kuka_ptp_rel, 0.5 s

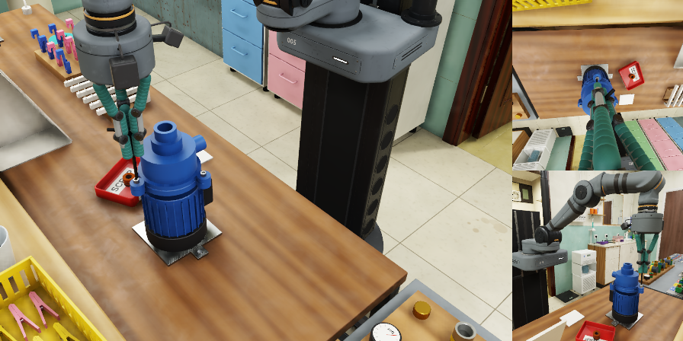R joints 4 -13 45 49 -32 103 -55, 677 70 228, 1 0 -100, 54 -84 0, 4. Torso joints 752. Base. Camera 1048 639 732, -58 -50 -64, -66 75 1

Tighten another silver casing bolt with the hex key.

PTP_REL {A1 2.59, A2 -3.38, A3 0.76, A4 -1.38, A5 -0.46, A6 0.88, A7 -63.67}
GRIP(0.0)
